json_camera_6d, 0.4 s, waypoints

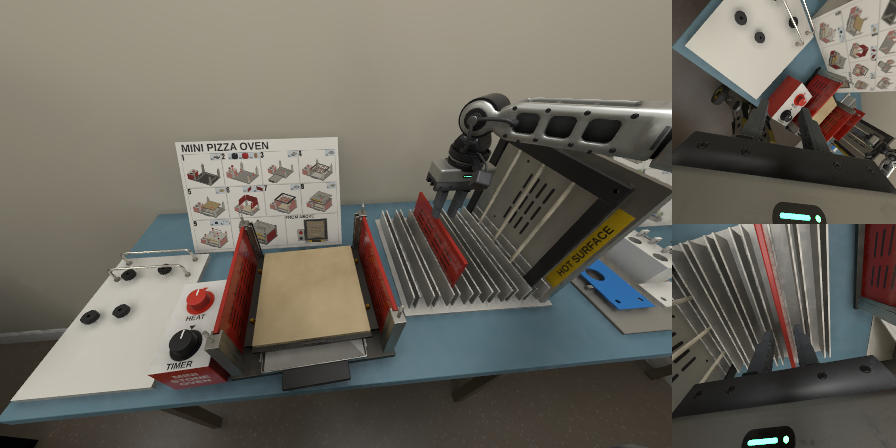R 250 -28 519, 0 75 67, -100 5 -7, 28. L -450 63 243, 35 40 85, 65 -76 9, 43. Base. Head -8 42. Camera 1344, 0 -74 -67
{"right": {"position": [0.250, -0.028, 0.519], "rotation": [0.084, 0.665, -0.742, -0.996, 0.053, -0.065], "gripper": 0.028}, "left": {"position": [-0.450, 0.063, 0.243], "rotation": [-0.676, -0.515, 0.527, 0.646, -0.758, 0.089], "gripper": 0.043}, "base": [0.000, 0.000, 0.000], "head": [-0.140, 0.733]}

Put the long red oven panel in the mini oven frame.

{"right": {"position": [0.252, 0.019, 0.560], "rotation": [0.076, 0.666, -0.742, -0.997, 0.050, -0.057], "gripper": 0.028}, "left": {"position": [-0.450, 0.063, 0.243], "rotation": [-0.676, -0.515, 0.527, 0.646, -0.758, 0.089], "gripper": 0.043}, "base": [0.000, 0.000, 0.000], "head": [-0.138, 0.730]}
